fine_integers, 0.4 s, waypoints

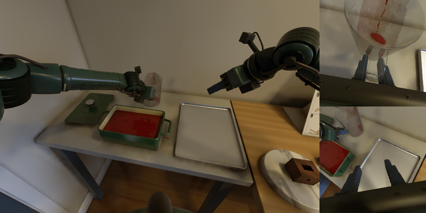R 508 -192 1019, 56 32 -76, 50 -86 0, 53. L 669 64 860, 62 -16 -77, -25 -97 0, 22. Base. Head 0 40. Camera 115 0 1268, 77 0 -64, 0 -100 0
50781,-19196,101930,-26967,-7323,-9882,5257,66868,6411,85996,28518,-3597,10368,2184,0,0,0,-8,6972

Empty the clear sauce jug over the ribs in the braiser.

50754,-19179,101961,-26963,-7336,-9864,5257,66863,6385,85954,28526,-3480,10504,107,-20,0,0,-3,6966
